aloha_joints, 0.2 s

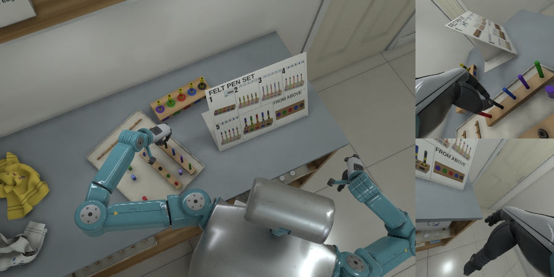R joints 68 43 -39 140 49 -114 64, 463 -193 137, 0 1 -100, 100 0 0, 96, tips 15 -12 123, 21 106 124, 4 106 125. L joints 94 127 -87 127 107 -45 -25, 335 477 95, 4 -1 -100, -95 31 -4, 0, tips 15 -38 124, 16 -57 125, 7 -44 71. Torso joints 178. Base. Camera -74 121 1384, 35 15 -93, 40 -92 0
[1.646, 2.210, -1.522, 2.218, 1.869, -0.782, -0.431, 0.00, 0.015, -0.038, 0.124, 0.016, -0.057, 0.125, 0.007, -0.044, 0.071, 1.181, 0.753, -0.674, 2.442, 0.855, -1.990, 1.113, 1.00, 0.015, -0.012, 0.123, 0.021, 0.106, 0.124, 0.004, 0.106, 0.125, 0.178, 0.000, 0.000, 0.000]

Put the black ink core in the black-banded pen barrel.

[1.658, 2.178, -1.408, 2.201, 1.891, -0.879, -0.369, 0.00, 0.016, -0.044, 0.122, 0.017, -0.051, 0.123, 0.007, -0.044, 0.068, 1.174, 0.756, -0.678, 2.439, 0.848, -1.983, 1.111, 1.00, 0.015, -0.012, 0.123, 0.021, 0.106, 0.124, 0.004, 0.106, 0.125, 0.180, 0.000, 0.000, 0.000]
